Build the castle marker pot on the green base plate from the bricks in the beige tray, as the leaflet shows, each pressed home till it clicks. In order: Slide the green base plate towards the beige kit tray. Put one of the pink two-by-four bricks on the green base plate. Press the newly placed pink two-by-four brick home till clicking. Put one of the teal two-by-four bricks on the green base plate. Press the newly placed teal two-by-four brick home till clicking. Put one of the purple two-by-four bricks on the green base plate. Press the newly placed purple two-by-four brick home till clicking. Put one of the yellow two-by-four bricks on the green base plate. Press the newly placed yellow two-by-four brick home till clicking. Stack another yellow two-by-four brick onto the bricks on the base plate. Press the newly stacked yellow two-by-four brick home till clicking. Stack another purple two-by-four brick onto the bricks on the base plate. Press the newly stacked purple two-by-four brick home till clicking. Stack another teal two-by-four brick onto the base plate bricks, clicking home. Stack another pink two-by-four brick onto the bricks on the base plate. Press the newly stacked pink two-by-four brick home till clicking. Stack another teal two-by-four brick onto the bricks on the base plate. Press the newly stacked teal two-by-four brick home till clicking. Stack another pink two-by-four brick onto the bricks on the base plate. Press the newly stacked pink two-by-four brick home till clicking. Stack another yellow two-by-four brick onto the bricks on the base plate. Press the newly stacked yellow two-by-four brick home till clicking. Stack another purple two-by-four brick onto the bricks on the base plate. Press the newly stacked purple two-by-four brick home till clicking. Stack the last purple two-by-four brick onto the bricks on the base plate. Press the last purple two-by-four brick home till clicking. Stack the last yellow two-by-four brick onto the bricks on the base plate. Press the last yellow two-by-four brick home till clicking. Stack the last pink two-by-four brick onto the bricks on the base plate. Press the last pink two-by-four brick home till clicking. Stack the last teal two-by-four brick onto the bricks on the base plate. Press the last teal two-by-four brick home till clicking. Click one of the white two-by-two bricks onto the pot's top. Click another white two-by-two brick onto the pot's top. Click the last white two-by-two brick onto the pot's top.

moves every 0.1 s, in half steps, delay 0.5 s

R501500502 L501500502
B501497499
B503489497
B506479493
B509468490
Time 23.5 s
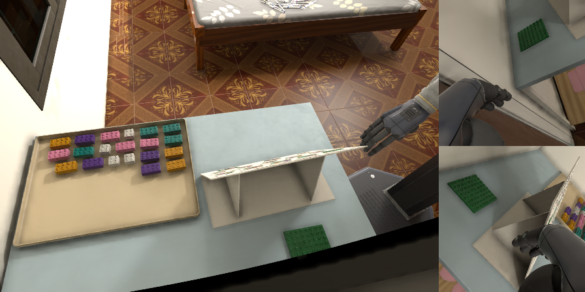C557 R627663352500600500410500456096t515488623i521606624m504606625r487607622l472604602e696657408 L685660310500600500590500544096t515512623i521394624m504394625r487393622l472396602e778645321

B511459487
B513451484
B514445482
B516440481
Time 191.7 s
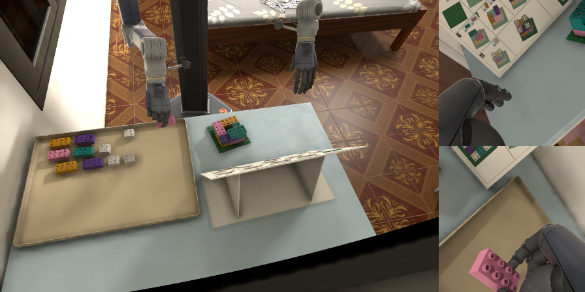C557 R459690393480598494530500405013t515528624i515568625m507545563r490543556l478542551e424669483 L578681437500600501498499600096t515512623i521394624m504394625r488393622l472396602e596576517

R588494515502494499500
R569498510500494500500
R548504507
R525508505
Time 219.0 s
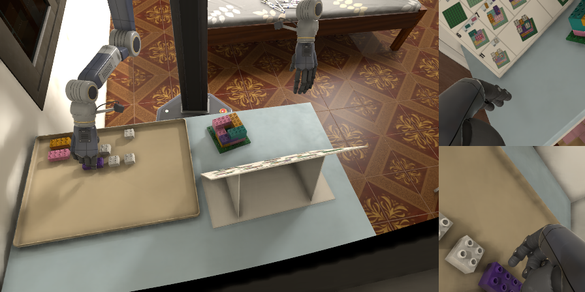C557 R402705360479598497518500402023t515520624i515573625m506544574r490540566l479539559e419663462 L578681437500600500498500600096t515512623i521394624m504394625r488393622l472396602e596576517

hold
Rt500503500i499498500
Rt500504500i499497500
Rt500504500
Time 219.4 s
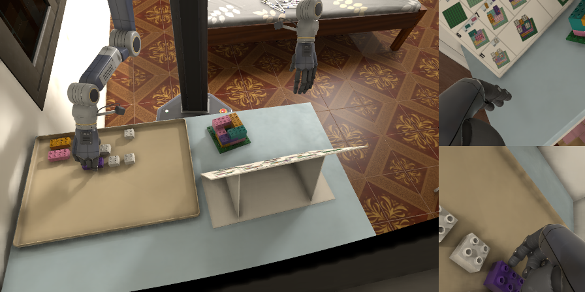C557 R402707360479598496518500402023t515520624i515573625m506544574r490540566l479539559e419664462 L578681437500600500498500600096t515512623i521394624m504394625r488393622l472396602e596576517

Rt500504500i500497500
Rt500503500i500496500
Rt500503500
Rt500499500i500501500
Rt501512497i502489497m500500498r500501499l500500499
Rt502524493i503477493m500500497r500500497l500500498
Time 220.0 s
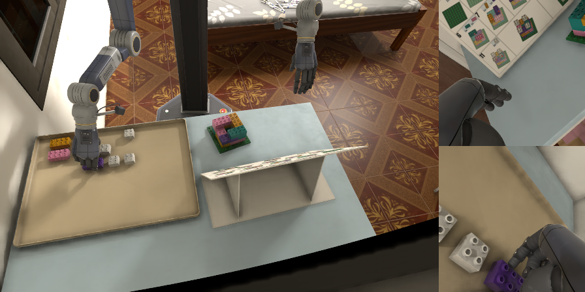C557 R402707360479598496518500402019t515524624i515571625m506544574r490540566l479539559e419664462 L578681437500600500498500600096t515512623i521394624m504394625r488393622l472396602e596576517

Rt504532488i505469488l501500497
R498496501t503531488m500500497r500500497l501501497
R498486501t503532487i505469488m500500497r500500497
R500472503500498500500m500500497r500500497l501501498
R509460505500490500500m500500497r500500497l500500498
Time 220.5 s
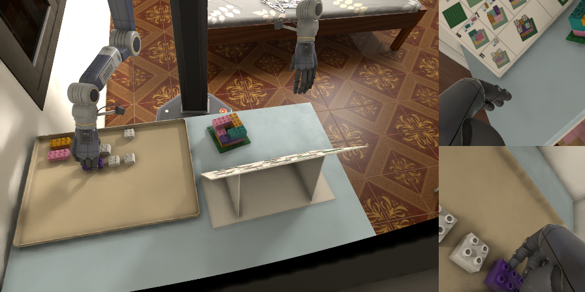C557 R402707360479598496518500402015t515527624i515569625m506544573r490540565l479539559e419664462 L578681437500600500498500600096t515512623i521394624m504394625r488393622l472396602e596576517

R523454509500480500500t507530488i498469487m500500497l500500498
R548460517500470500500t511530488m500500497r500501497l500500498
R569470523502464499500
R583478527502460499500t512531488m500500497l500501498
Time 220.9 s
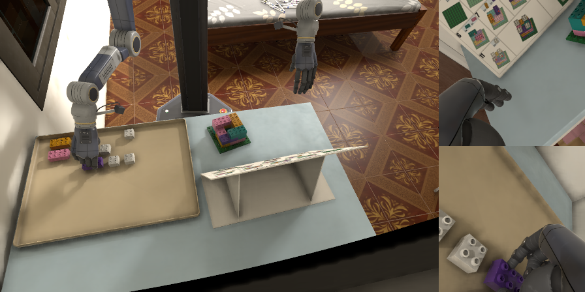C557 R402705360479598496518500402013t514528624i520568625m506544570r490540561l479540556e419664462 L578681437500600500498500600096t515512623i521394624m504394625r488393622l472396602e596576517

R586482527499460498500
R586488527499462498500t505532487i504470488m500501498r500501499
R586490527502462499500
R586490527502462499500t500531487m500501499l500501499
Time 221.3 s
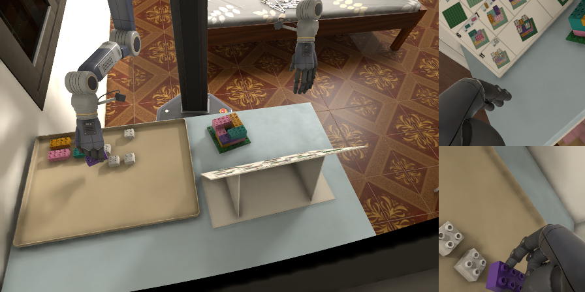C557 R410696362480598493535500406013t512528624i517568625m506544566r490540558l479540553e419664463 L578681437500600500498500600096t515512623i521394624m504394625r488393622l472396602e596576517

R584490529500462500500r499501499
R584490529500460500500
R586488527502460499500
R586488527502462499500
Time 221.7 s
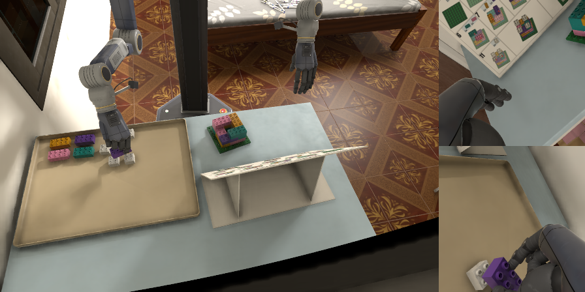C557 R429693367483598487561500421013t520528624i516568625m506544563r490541557l478541551e420665466 L578681437500600500498500600096t515512623i521394624m504394625r488393622l472396602e596576517

R586490527500462497500
R584490526499462498500t500531487i504469487r500501500
R584490526500462500500e520492478
R584490529502462499500
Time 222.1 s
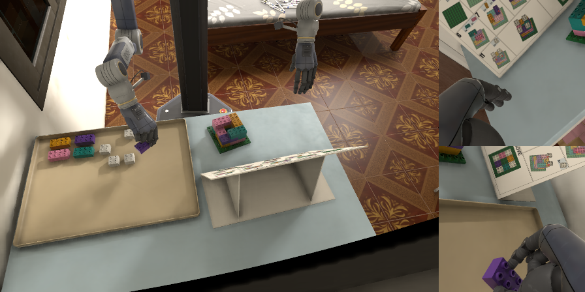C557 R448691372487598483582500442014t519528624i516568625m506545563r490542556l478542551e422665466 L578681437500600500498500600096t515512623i521394624m504394625r488393622l472396602e596576517

R584488529502460499500
R584488526500462500500
R586490527499462498500t499531487
R583492527500462497500
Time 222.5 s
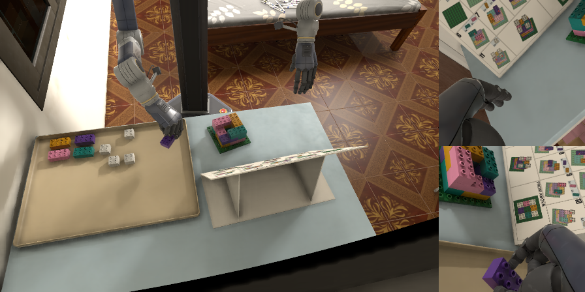C557 R468689378493598480595500468014t519528624i515568625m506545563r490543556l478542551e424664462 L578681437500600500498500600096t515512623i521394624m504394625r488393622l472396602e596576517

R579492525502462499500
R568494522500462500500
R555498519499462498500
R537504513499470498500
